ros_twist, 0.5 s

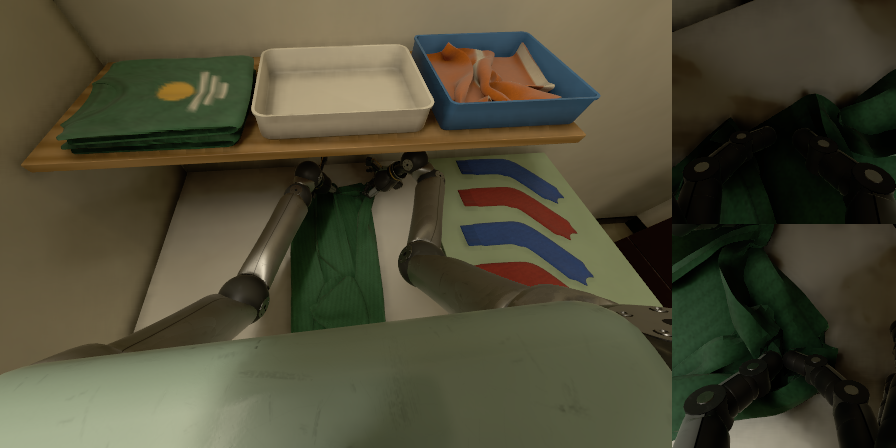R 667 -184 774, 28 45 -85, 89 -45 6, 0, tips 0 -10 146, 23 85 142, 0 7 148, -23 89 140. L 699 -25 770, 50 -19 -85, -46 -88 -7, 12, tips 0 16 145, 23 -102 129, 0 -14 147, -23 -102 130. Base. Head -6 59. Camera 122 -8 1457, 51 -6 -86, -11 -99 0

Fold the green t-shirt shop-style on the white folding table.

right_twist: {linear: {x: 0.004, y: -0.006, z: 0.032}, angular: {x: -0.03, y: -0.01, z: -0.16}}
right_gripper: {position: 0.000}
right_thumb: {thumb_x: 0.000, thumb_y: 0.000, thumb_z: 0.000}
right_index: {index_x: 0.000, index_y: -0.010, index_z: 0.005}
right_middle: {middle_x: 0.000, middle_y: 0.000, middle_z: 0.000}
right_ring: {ring_x: 0.000, ring_y: 0.000, ring_z: 0.000}
left_twist: {linear: {x: 0.000, y: 0.000, z: 0.000}, angular: {x: 0.00, y: 0.00, z: 0.00}}
left_gripper: {position: 0.013}
left_thumb: {thumb_x: 0.000, thumb_y: 0.000, thumb_z: 0.000}
left_index: {index_x: 0.000, index_y: 0.000, index_z: 0.000}
left_middle: {middle_x: 0.000, middle_y: 0.000, middle_z: 0.000}
left_ring: {ring_x: 0.000, ring_y: 0.000, ring_z: 0.000}
cmd_vel: {linear: {x: 0.000, y: 0.000}, angular: {z: 0.000}}
head: {pan: 0.00, tilt: 0.00}
